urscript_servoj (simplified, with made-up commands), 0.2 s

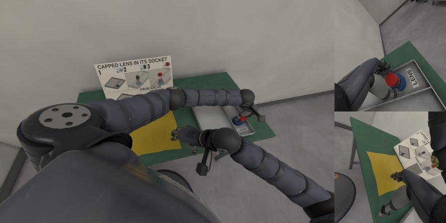R joints 51 21 -79 126 53 -70 7, 284 77 125, 1 0 -100, 0 100 0, 96, tips 15 -12 123, 21 106 124, 4 106 125, -13 107 122, -28 104 102. L joints 62 -2 -72 55 44 -52 21, 642 -110 66, 1 0 -100, -81 58 0, 54, tips 15 -12 124, 21 -82 126, 4 -81 125, -12 -81 121, -28 -84 109. Torso joints 738. Base. Head 36 56. Camera 108 42 637, 45 33 -83, 58 -81 0
right: servoj([0.8893, 0.3729, -1.3840, 2.2065, 0.9191, -1.2185, 0.1152])
right: rq_move(0)
right: set_thumb([0.015, -0.012, 0.123])
right: set_index([0.021, 0.106, 0.124])
right: set_middle([0.004, 0.106, 0.125])
right: set_ring([-0.013, 0.107, 0.122])
right: set_little([-0.028, 0.104, 0.102])
left: servoj([1.0740, -0.0264, -1.2587, 0.9514, 0.7595, -0.9083, 0.3734])
left: rq_move(110)
left: set_thumb([0.015, -0.012, 0.124])
left: set_index([0.021, -0.082, 0.126])
left: set_middle([0.004, -0.081, 0.125])
left: set_ring([-0.012, -0.081, 0.121])
left: set_little([-0.028, -0.084, 0.109])
set_torso([0.738])
set_base([0.000, 0.000, 0.0000])
set_head([0.6226, 0.9774])

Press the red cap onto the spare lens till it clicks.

left: servoj([1.0733, -0.0274, -1.2587, 0.9509, 0.7588, -0.9079, 0.3738])
left: rq_move(157)
left: set_thumb([0.015, -0.024, 0.124])
left: set_index([0.021, -0.070, 0.125])
left: set_middle([0.004, -0.069, 0.125])
left: set_ring([-0.013, -0.069, 0.121])
left: set_little([-0.028, -0.072, 0.109])
set_base([0.000, 0.000, -0.0003])
